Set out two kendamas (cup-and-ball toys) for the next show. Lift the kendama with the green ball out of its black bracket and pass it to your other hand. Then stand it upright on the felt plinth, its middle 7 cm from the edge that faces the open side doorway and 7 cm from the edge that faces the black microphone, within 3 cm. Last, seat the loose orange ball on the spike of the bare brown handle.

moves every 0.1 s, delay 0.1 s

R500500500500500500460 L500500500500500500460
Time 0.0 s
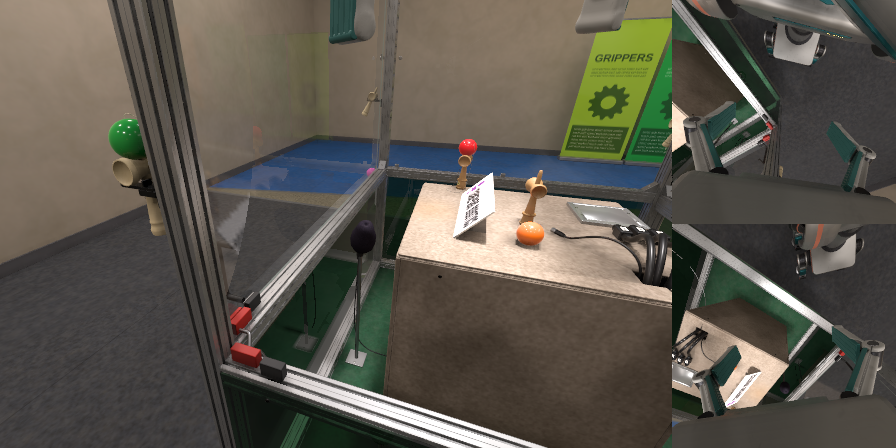C525 R564493326500600500409500459144e611473271 L483497287500600500409500458144e427471238

R502501501500498500460 L495502502500499499460
R506503504501495499460 L487504505499497497460
R512506508502490498460 L474509510497495493460
R518509513503485497476 L460514516495492489460
R523511516504480497500 L450518521494490486460
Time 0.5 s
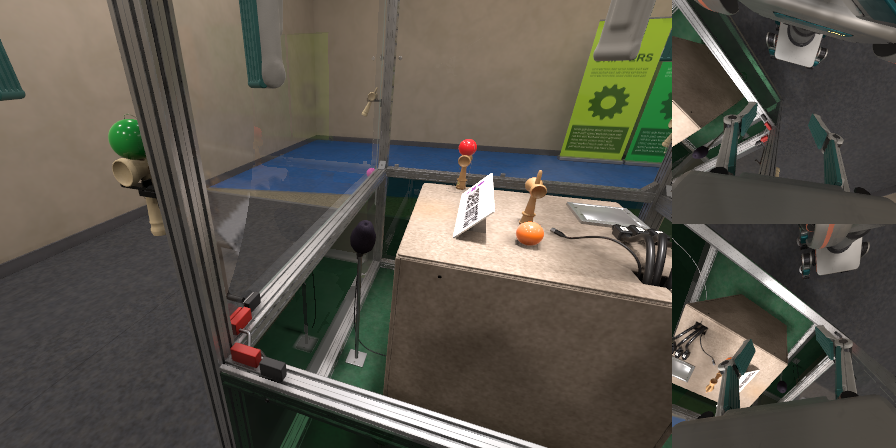C525 R567495328501600502413502452100e612474272 L478499289505600498411504455077e421472239

R525512517505478497500 L445519523494489485483
R526513516505478496500 L445520523494489484500
R525513515505478496500 L445520523493488484500
R523513515505478496500 L446521525493488484500
R522513516504478497500 L447522527493487483500
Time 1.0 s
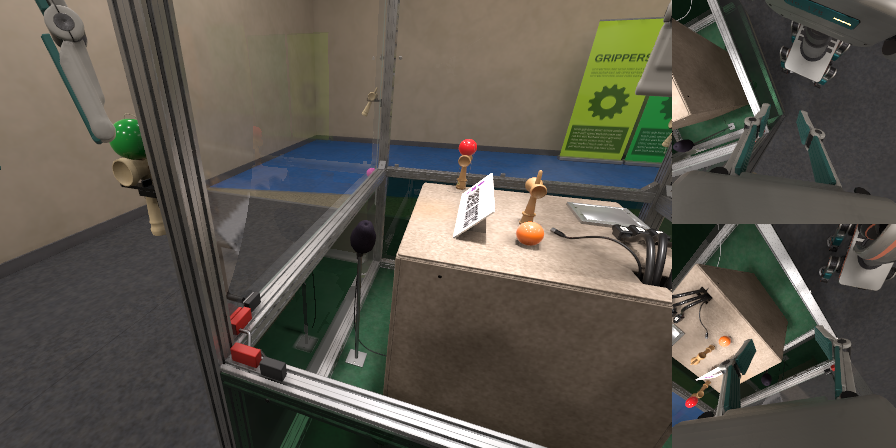C525 R579501335504599511436511424100e621479271 L452508300532594491425520437048e391489245

R523514516504478497500 L451522527493487483500
R522514515504477498500e521519504 L453522527493487483500
R520514515505477498500 L456521527493487483500
R519515515505478498500 L458522527493487483500
R517517515505478498500 L461522527493487483500
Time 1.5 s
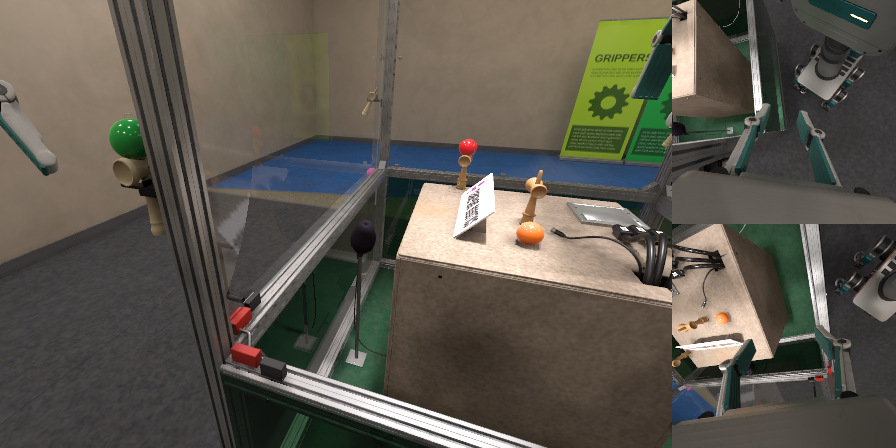C525 R589507342502598519467518408100e630488273 L431518313558581490446530422048e375505247

R516517515505478498500 L463522528493487483500
R515518515505478499500 L466521528494487483500
R514519516505478499500 L469521528494487484500
R511520516505478500500 L472521528494487483500
R510520517506478500500 L475522528493488483500
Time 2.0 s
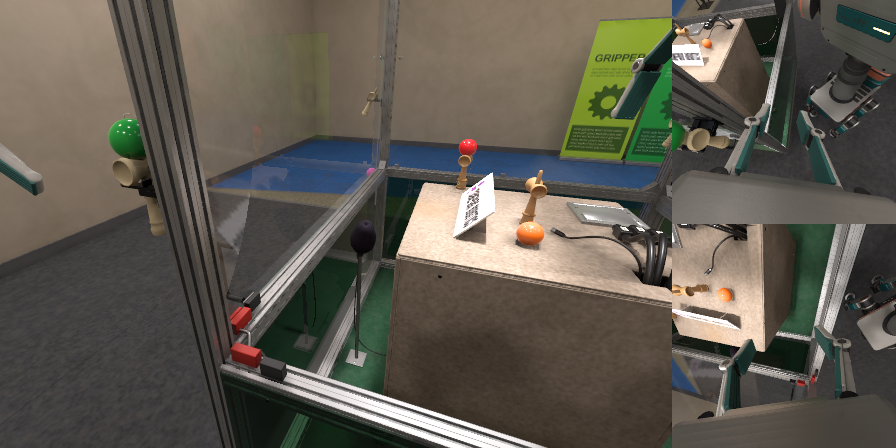C525 R595515349496597526500526403100e638498275 L416527325578562496471532410048e369520250

R508521517506478500500 L478522529493487483500
R507522518507478500500e517534511 L481521529493487483500
R505523518507478500500e516537513 L483521529493487483500
R503524518507478501500 L485521529493487483500
R501525518508479501500 L488521530493487483500
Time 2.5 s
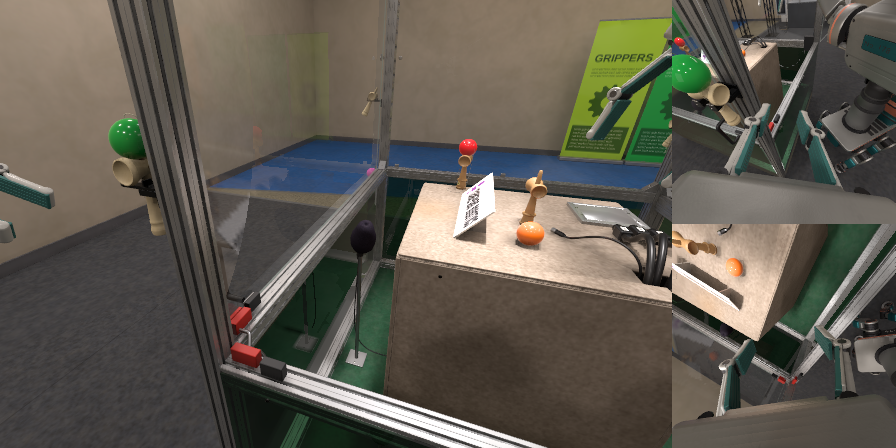C525 R598525357485593533532536412100e646514279 L408537338592540507496525403048e367534254

R499525518508479501500 L491521530494487482500
R497525518509479502500 L494521530494487482500
R495526518509479502500 L496521530493486482500
R491527518510479502500e507540510 L499521531493486483500
R488526517510480502500e506527500 L502521530493486483500
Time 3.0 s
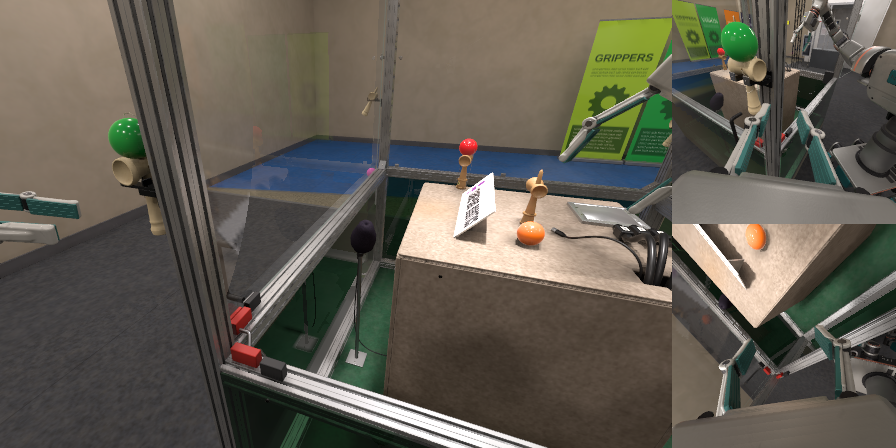C525 R597537365471588538556548433100e651533285 L405546351596516523521512403048e367549256

R486526516510480502500e506516492 L504520529494487483500
R485526516510481502500e506511488 L505521529493487483500
R487523514510483503500e505508489 L505518526494488485500
R490517510508488503500 L506514520495491488500
R494510506505493502500 L503508512498494492500
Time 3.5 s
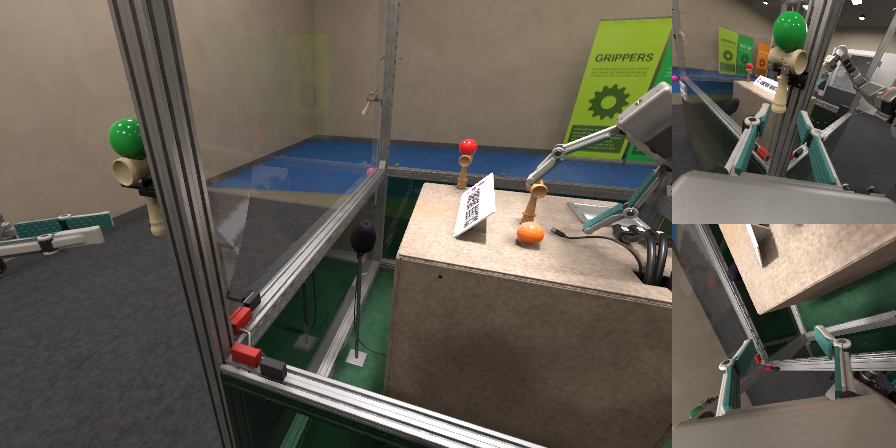C525 R591547372457581541570558458100e653539281 L407555363592497539539496408048e368563256

hold
hold
hold
hold
R496504501502497501500 L506499502
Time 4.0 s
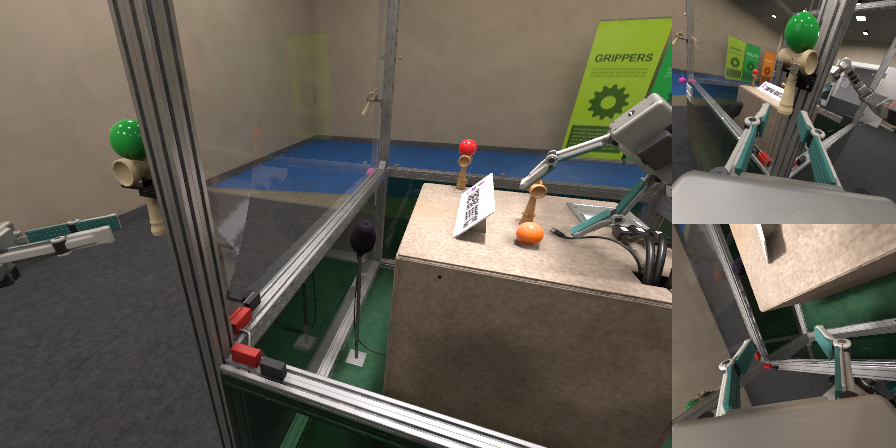C525 R590549373455579541570560461100e653539281 L408556365591494541541494409048e368565256

R491508503504494501500 L514499505500501500500
R483514506508489502500 L527497510500503500500
R477519508511486503500 L536495513500504501500
R472523509513483504500 L538496514
R470524508514483505500 L534497513500502500500
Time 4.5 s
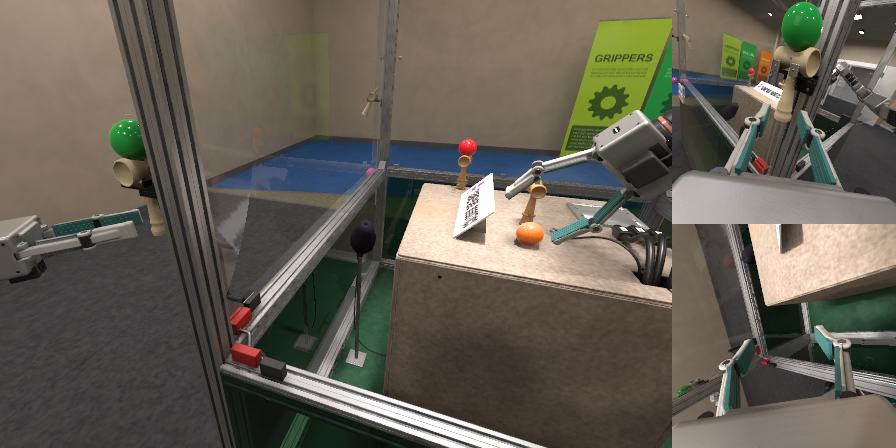C525 R582555375446573542573565481100e654541279 L419555369592494538538494407048e373565261

R466523507515483505500 L526497510e509498509
R464523507515483505500 L518498508
R460522506515483505500 L511499505
R457522504516484506500 L504500502500499500472
R454521502516484506500 L501500500
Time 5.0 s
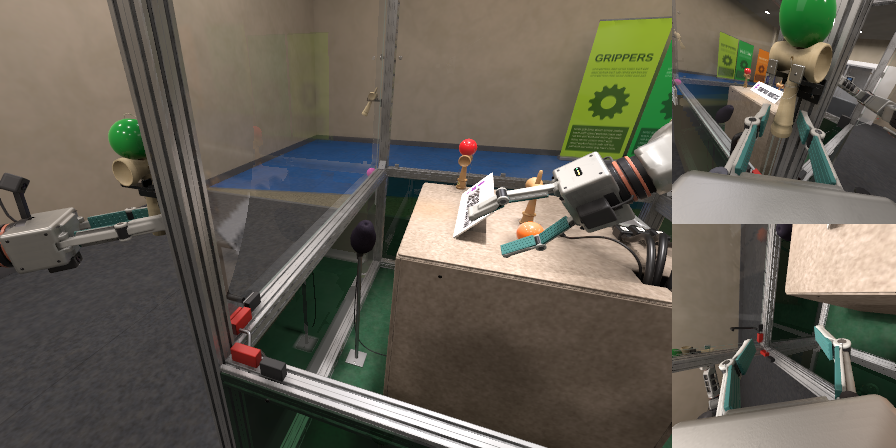C525 R566565378430559541569571516100e654544280 L427553372593494537537494407048e376564264

R452520500517485506500
R450519498517485506500
R447519496517485507500
R445517493517486507500
R442516491517486507500 L500499500
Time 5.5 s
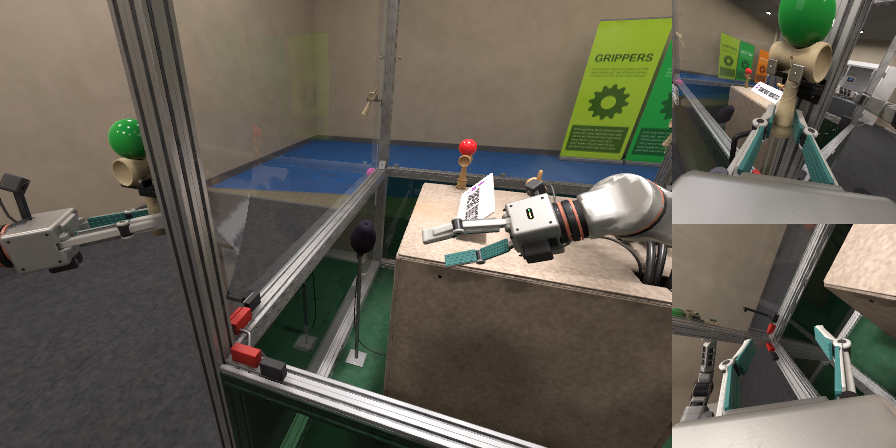C525 R543574377416542536555568549100e651548288 L427554371592494538537494407030e375564263

R440515488518487507500 L499496500
R438515486518487507500 L498492501
R437513483518488506500 L495487502
R437511480517488506500 L491486503500498500500
R438509476517488506500 L483491506500495501500
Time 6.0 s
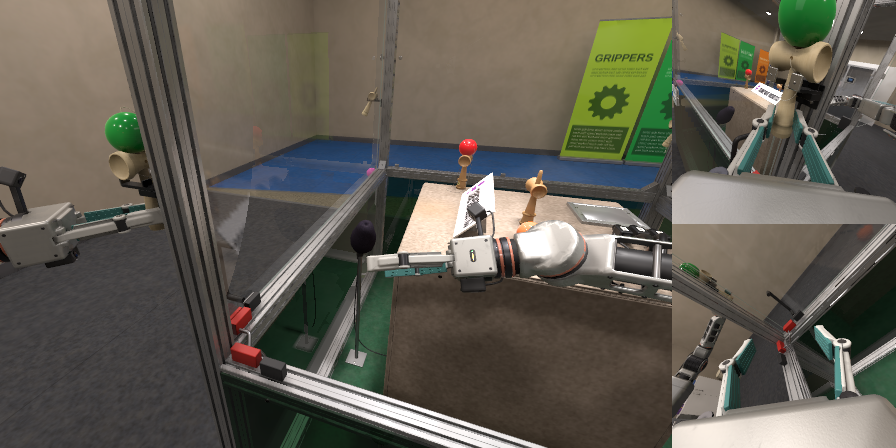C525 R516580371407525527536555575100e644553303 L426550372592494538538494408030e375562264

R439508473516489506500 L474497509500493501500
R440506471516490506500 L468502510500491500500
R441505468515490505500 L466507507500490500500
R442504465514490505500 L469519493500490501500
R443502463514491504500 L472531477501491503500
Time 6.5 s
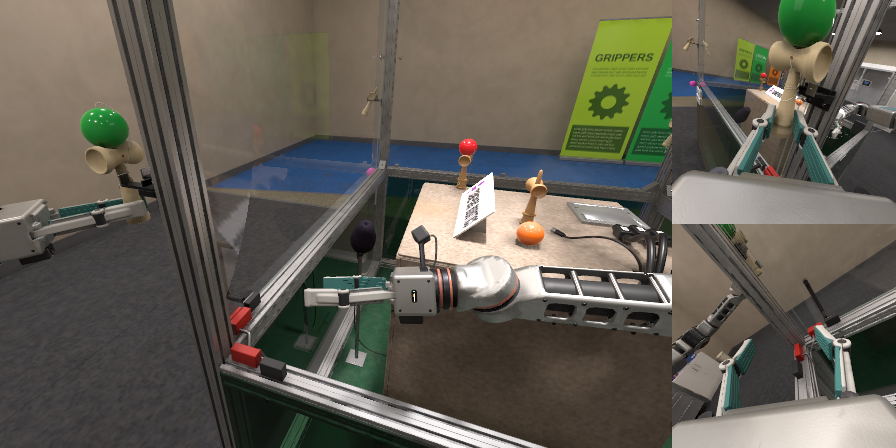C525 R489583358402512515519538591100e631565318 L413552375587495550549494413030e371563259

R445502460513491504500 L477540464501492504500
R446500459513492504500 L480543458501492504500
R448499457513492504500 L486544455501493504500
R449499456512492503500 L492545453501493503500e475523439
R449499456512492503500 L500543452501494502500
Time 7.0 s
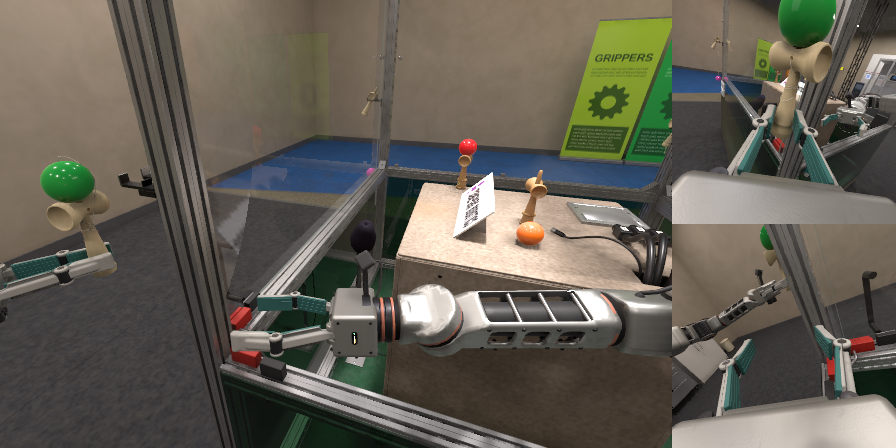C525 R465583340400504504505519598100e614573330 L404571357579499561561499421030e356576233

R450499456511492503500e451509524 L508542451501494502500
R451500456511493503500e448508522 L516539451500495501500
R453499458510493502500e448505520 L521537451500495500500
R461498465509495502500e455501515 L523535452500496500500
R472499474506496501500e467499510 L524536451500496500500
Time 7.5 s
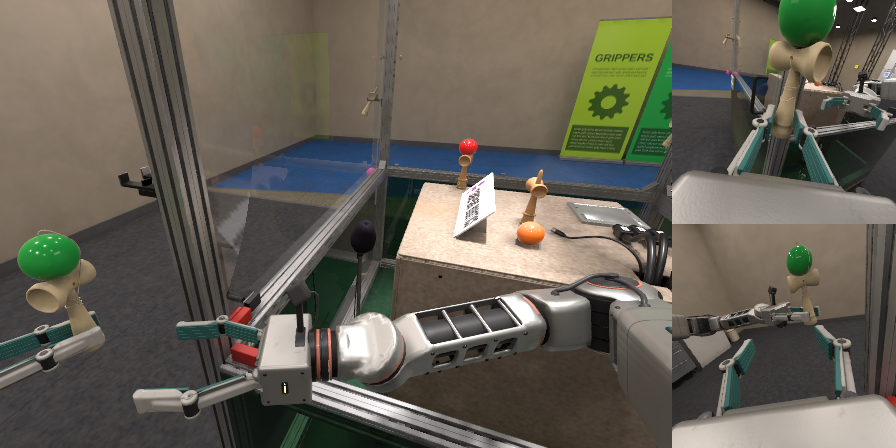C525 R444582321400500493493503600100e592576339 L411588335573500568568500427030e351584207

R485500486 L524535452500496500500
R494500494501499500500 L523533454500496500500
L519527463500497500500
L514520474500498500500
L508511486500499500500
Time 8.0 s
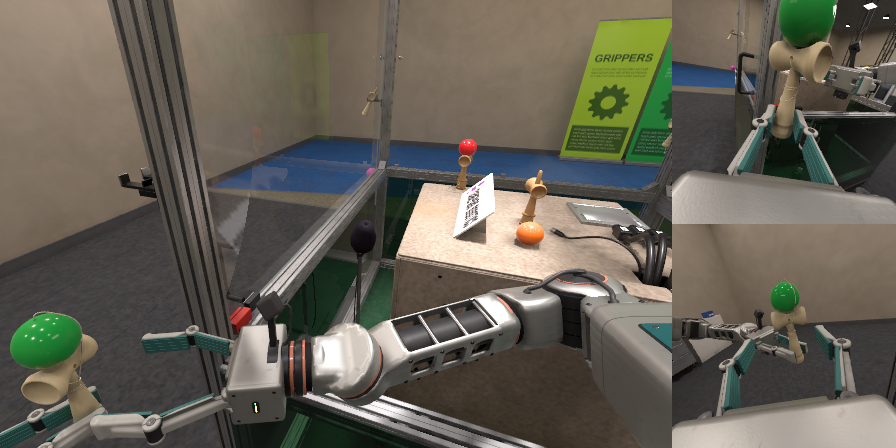C525 R440582318400500492492500600100e587576341 L419602317569500573573500431030e352590189

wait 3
L500500500
hold
R500500500500500500496
R495500500
R488500499
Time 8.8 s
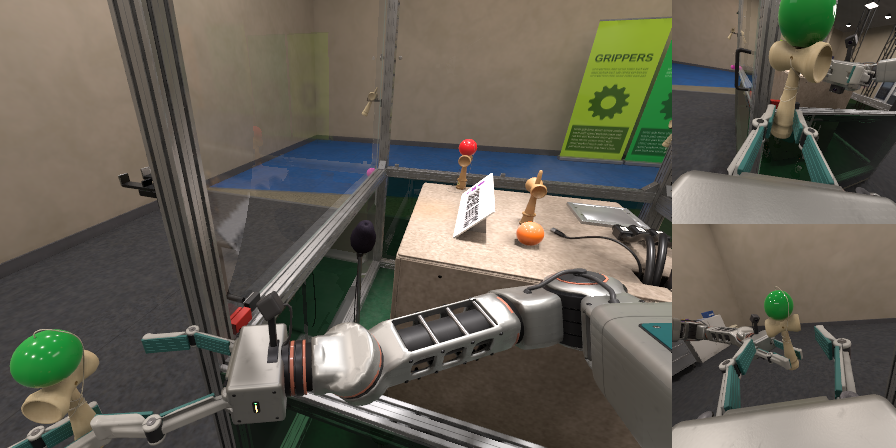C525 R440582318400500492492500600097e587576341 L420603316569500573573500431030e353590188

R476499497
R465499495501500500500
R458499494
R458499495
R464499496
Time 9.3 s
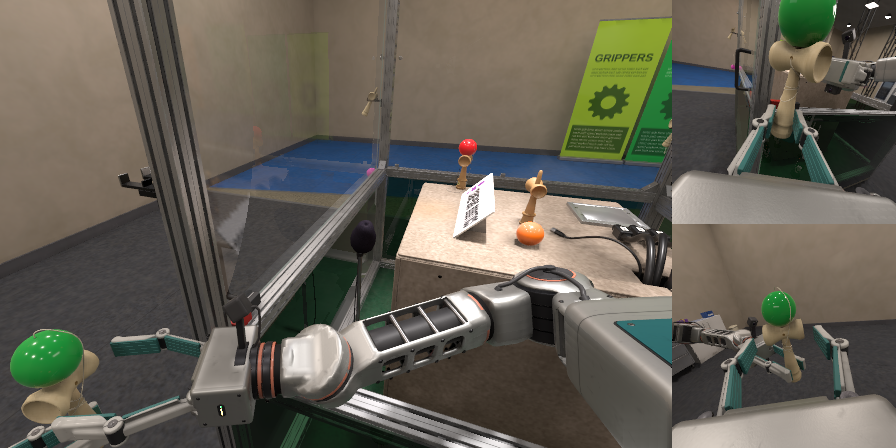C525 R427582316400500491491499600096e571575343 L420603316568500573573500432030e353590188

R472500498
R482500498
hold
hold
R500500500500500500462
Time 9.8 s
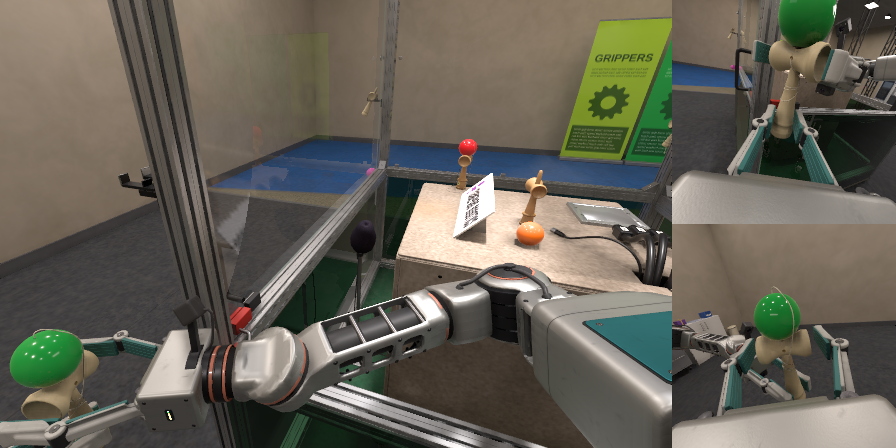C525 R417582316400500492492499600096e563575343 L420603316569500573573500431030e353590188

hold
hold
hold
hold
hold
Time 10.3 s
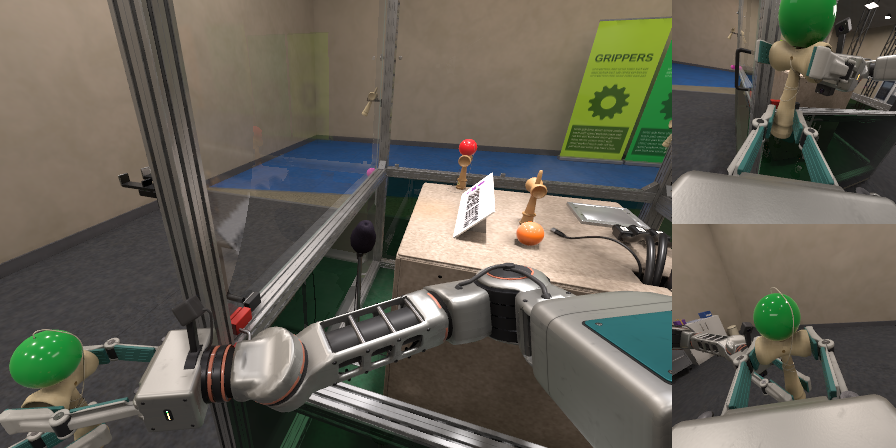C525 R417582316400500491491499600069e563575343 L420603316568500573573500432030e353590188

hold
hold
L500500500500500500527
hold
hold
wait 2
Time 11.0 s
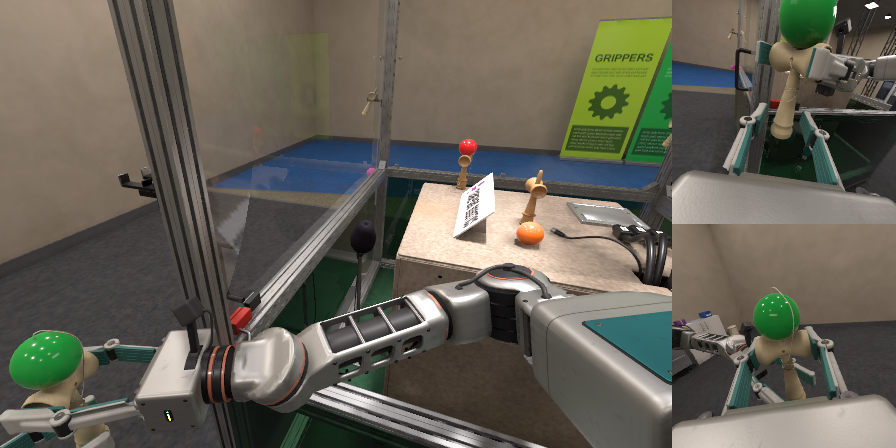C525 R417582316400500492492499600069e563575343 L420603316568500573573500432058e353590188

hold
R502499501 L499500498500500500517
R509498504500502500500 L495500494
R520497509500503500500 L488500487
R537496517500505500500 L478500476
R550495525499507500500 L470500466
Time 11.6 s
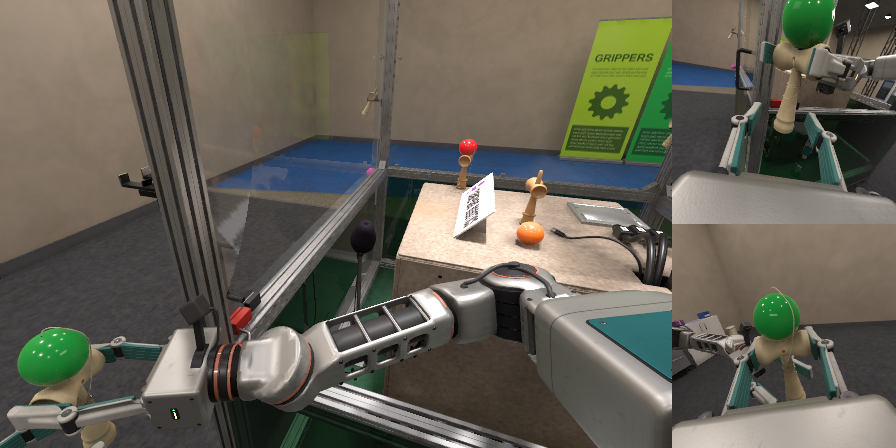C525 R421582318400500494494499600069e570574344 L418603313568501573573500432075e352588183

R558493529499509501500 L465500461
R560493530500509501500 L465499461e496467466
R560493531500510500500 L471499469
R560493533500511500500 L479499479
R559492535500513500500 L489499489
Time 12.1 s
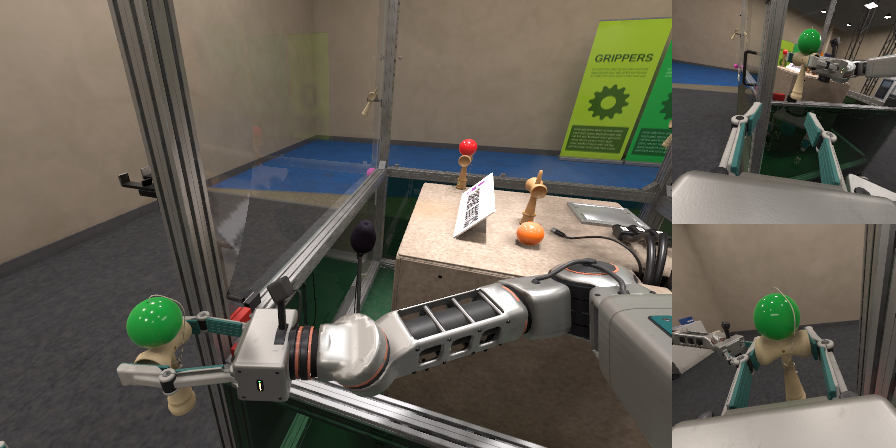C525 R447579330400500508508500600069e598570339 L403603297568501573573500432074e351575169

R559493537500515500500
R557493539500516500500 L499500499
R557493541500518500500
R556492543500520501500
R554492544500521501500
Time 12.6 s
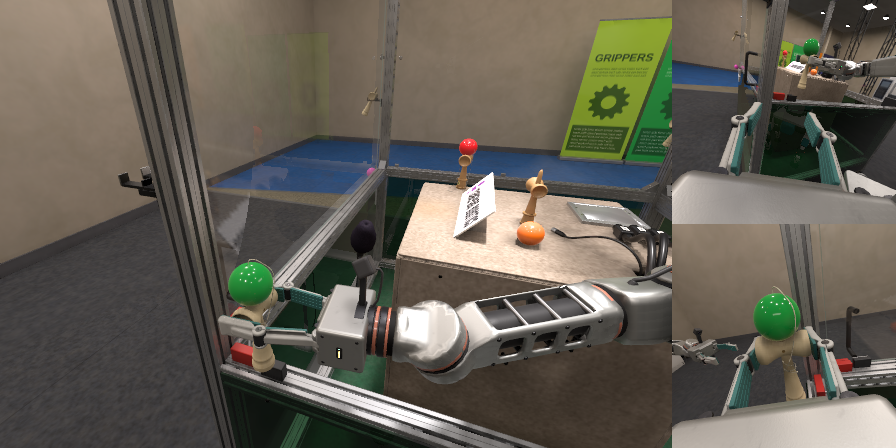C525 R473576347405500531531500595069e621565327 L402602296568500573573500432074e351574168

R552493545500522500500
R550493546500523500500
R549493546500524500500
R547494546500525500500e512490490
R546494545500525500500e508492493
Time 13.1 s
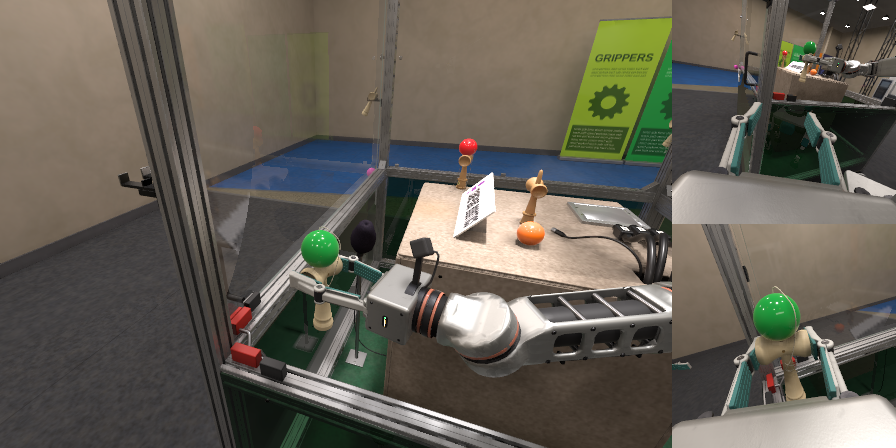C525 R496573366421500561561500579069e631561318 L402602296569500573573500431074e351574169

R545493545500525500500
R546494545500525500500
R546494545500524500500
R545494545500524499500
R545493544500525499500
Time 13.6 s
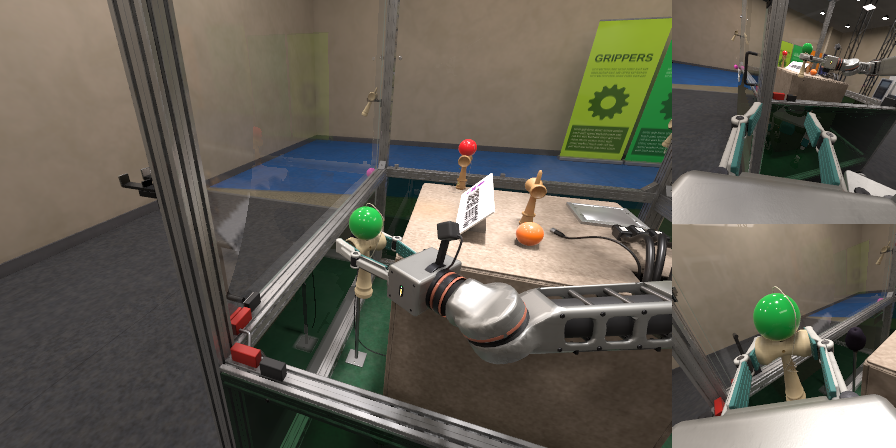C525 R516570386448500585585500552069e633560317 L401603296569500573573500431074e351575169

R545493544500525500500
R546493544500525500500
R546493544500525500500e489500512
R546493543500525500500
R545493543500525500500
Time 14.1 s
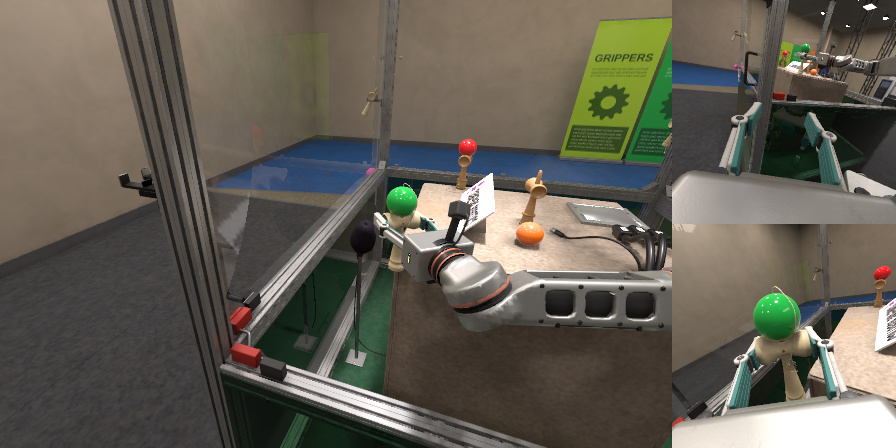C525 R536567405482501598598500518069e629560321 L401603296568501573573500432074e351574169

R546494543500525500500
R545493543500524500500
R543493540500523500500
R535495533500519500500
R524496523500513500500e486500510
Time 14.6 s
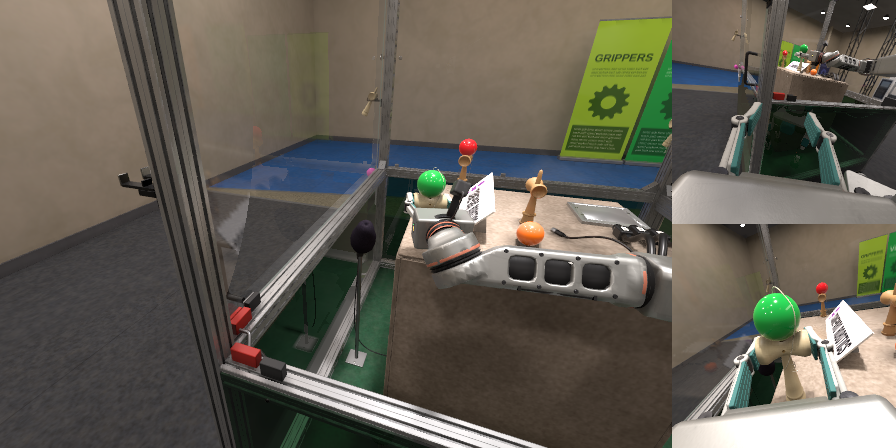C525 R556564423517501598598500483069e622562327 L402603296568501573573500432074e351574168

R513498513500507500500
hold
R501500501500501500500
hold
hold
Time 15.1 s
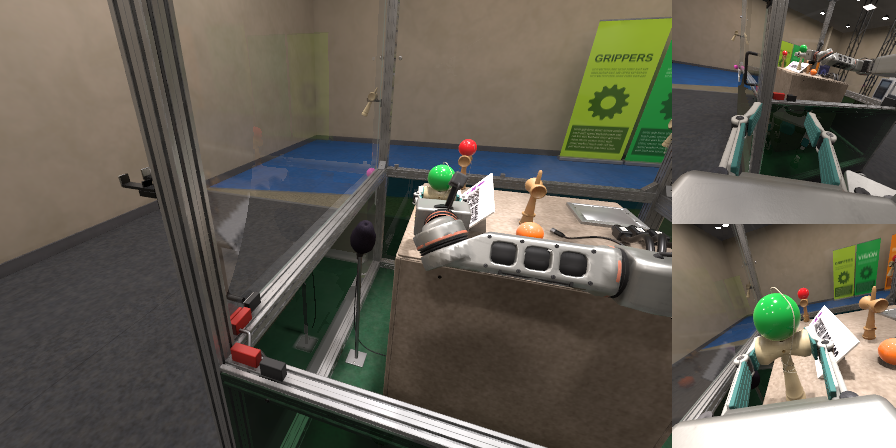C525 R561564428526501597597500474069e620562328 L401603296569500573573500431074e351575169

hold
R498504501
R497509502
R496513502
R497513502501500499500
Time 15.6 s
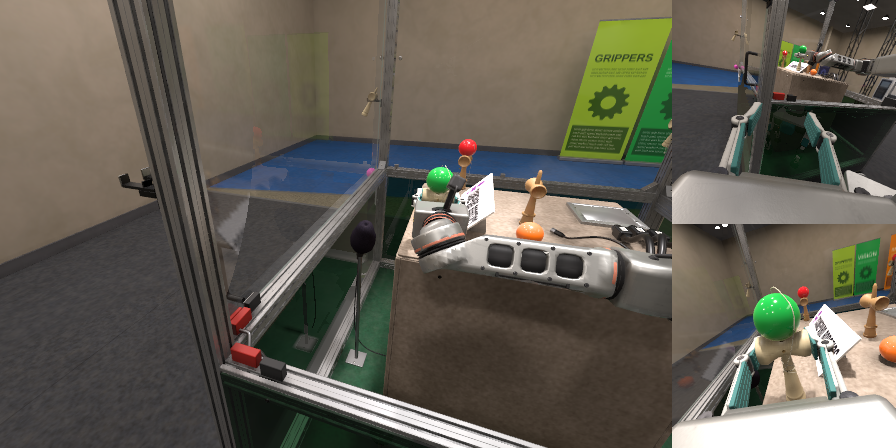C525 R560567429526501596597500474069e619563329 L401603296568501573573500431074e351575169

R499511501
R500508500
R500504500
hold
hold
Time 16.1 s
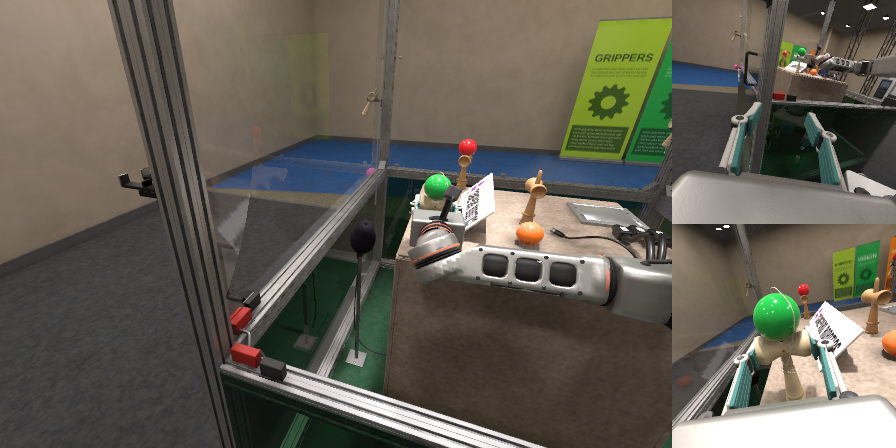C525 R560570429526500596596499474069e618565329 L401603296569500573573501431075e351575169

R500501500500500500521
hold
hold
hold
R500500499500500500504
R498500492
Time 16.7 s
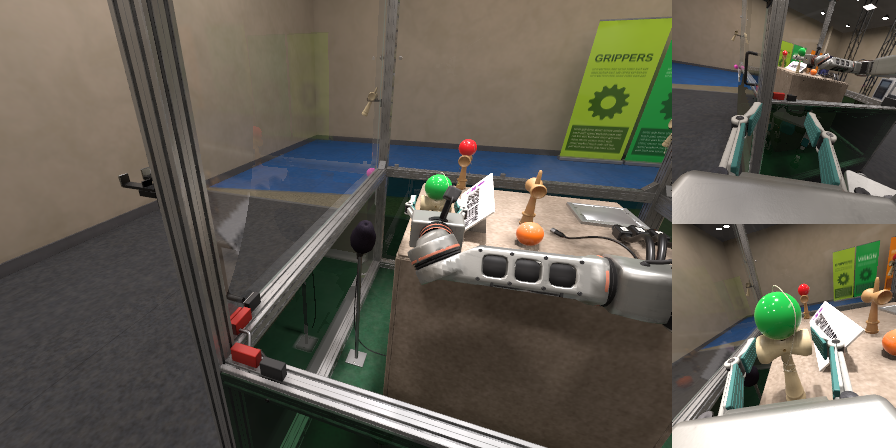C525 R560570429526500596596499474093e618565329 L401603296569500573573500431074e351575169

R495500482
R491500466
R492500453499500501488
R506504451497500501500
R525507457495500501500
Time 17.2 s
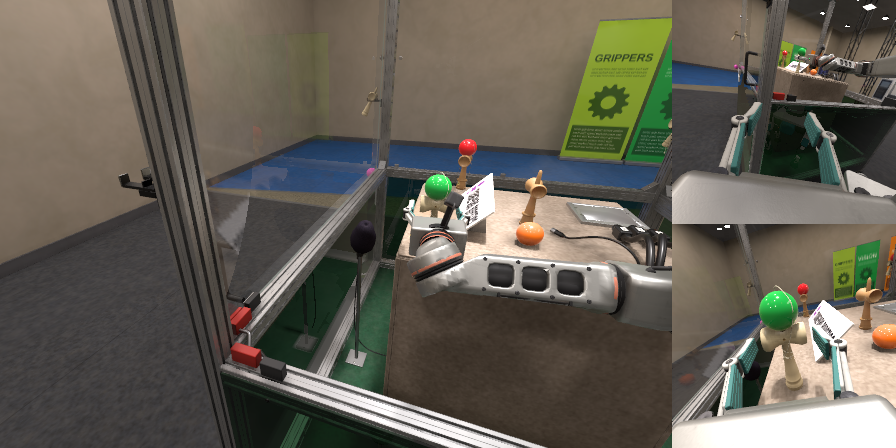C525 R557570416526501597597499474094e622567326 L401603296569500573573500431074e351575169

R544511471494499501500
R556513482493499502500
R562515489492499502500
R563515491492499503500
R563515492492499502500
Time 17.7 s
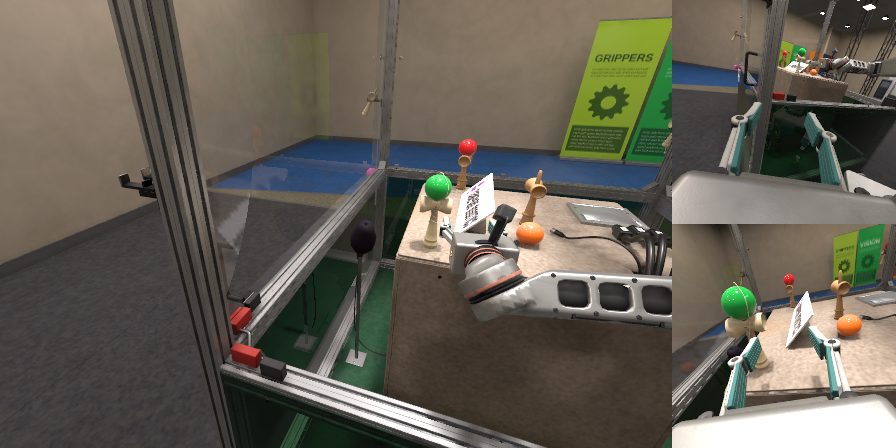C525 R575575406524509597597499476082e637560312 L401603296569500573573500431075e351575169

R562514492492499502500
R562514495491499502500e528473445
R562513499491499502500e522477449
R558513510492499502500
R552510520494499502500
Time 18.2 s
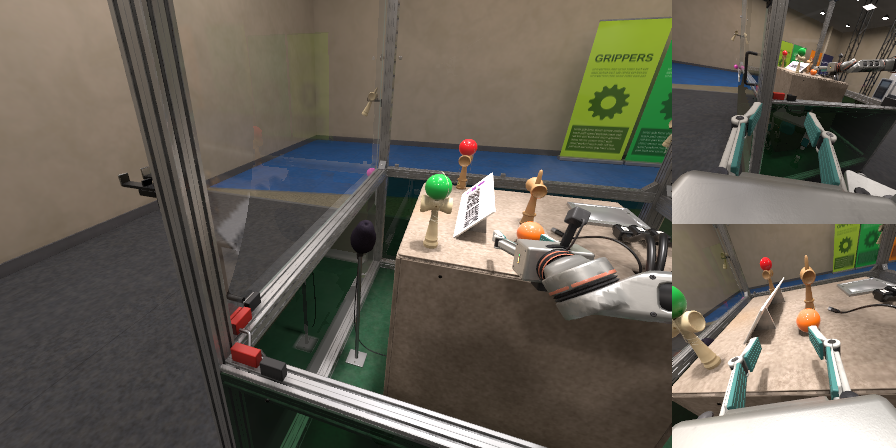C525 R605582403522523595597499478082e652545285 L402603296568500573573500432075e351574168

R536508526
R520504525
R507501516
hold
R501499502
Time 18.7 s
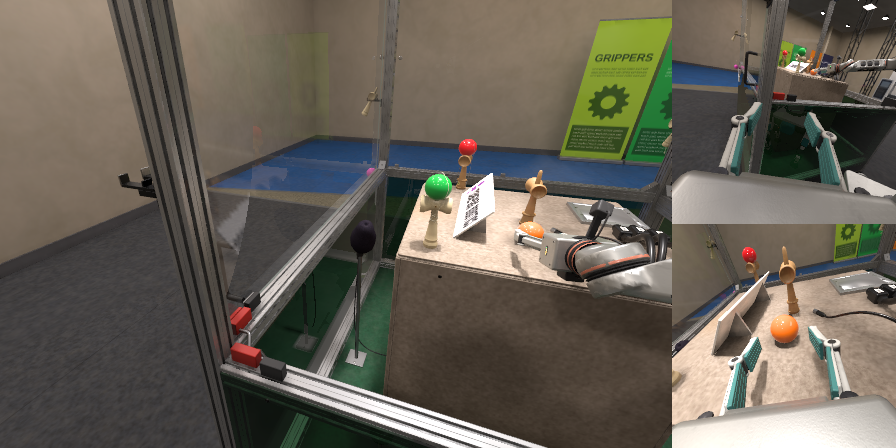C525 R617584412521528594598500479082e652545285 L402603296569501573573500431075e351575169

hold
hold
R502504508
R504508518
R506513531
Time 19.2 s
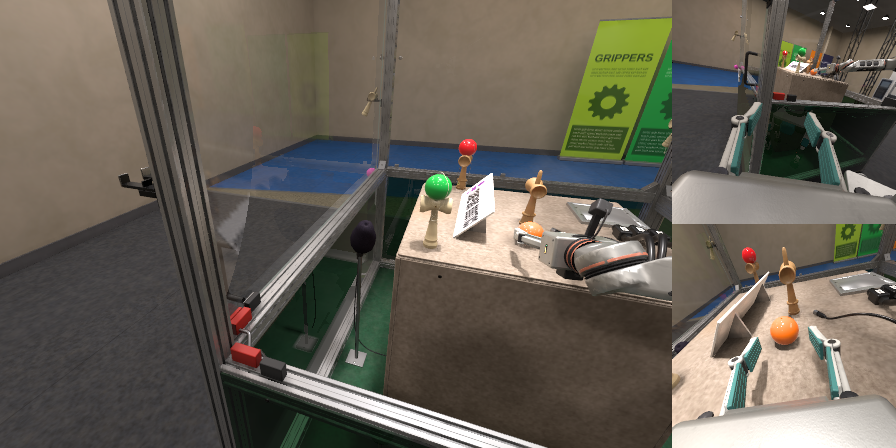C525 R618585414521527594598500478082e652546287 L401603296568500573573501432075e351575169

R507515538
R507513536
R506510528
R504505516
R502502507
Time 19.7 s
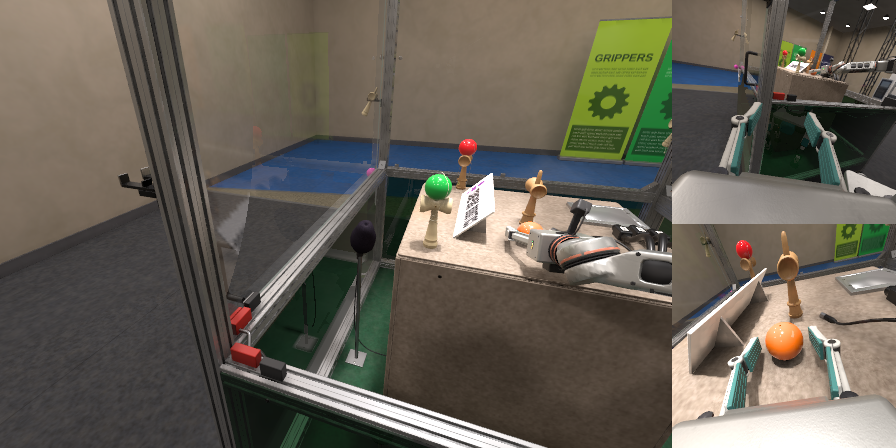C525 R621590428521528594598500478082e648551296 L401603296568501573573500432075e351574169

hold
R500500500500500500466
hold
hold
hold
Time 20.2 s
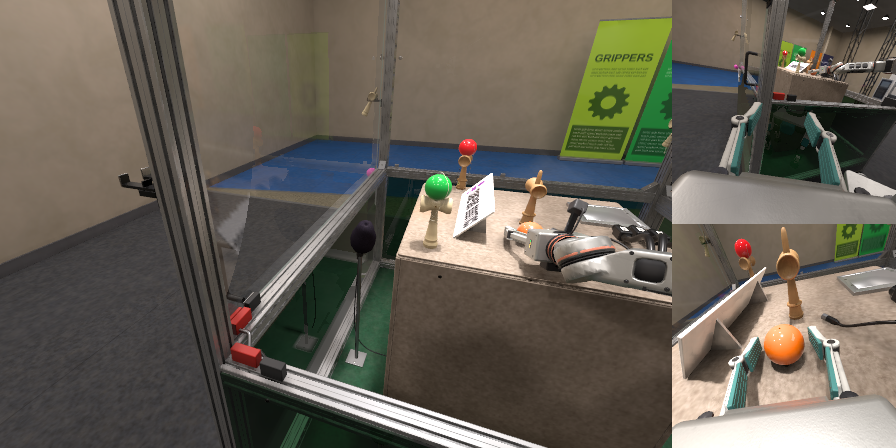C525 R621590429521528594598500478061e648551297 L401603296569500573573500431075e351575169

hold
hold
R500498500
R500492500
R500482500
R500468501
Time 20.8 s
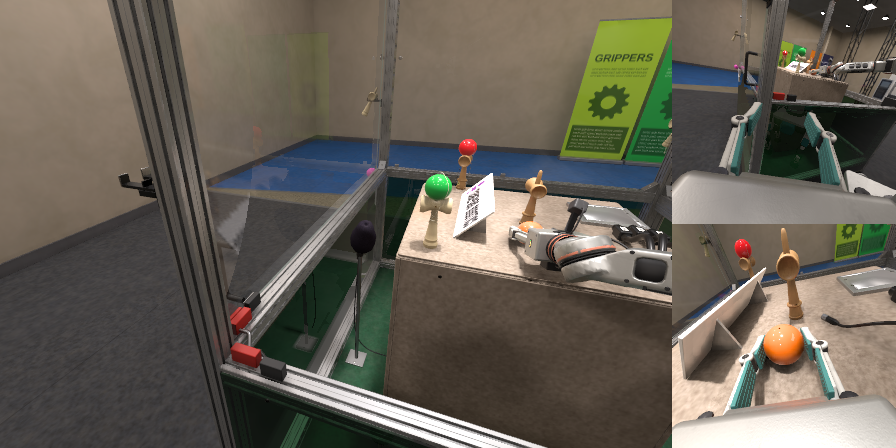C525 R621589429521528594598500478057e648551296 L401603296569500573573500431075e351575169

R501457503
R504450506500502500500
R508447511500504501500
R511446516500506501500
R514446522500507500500
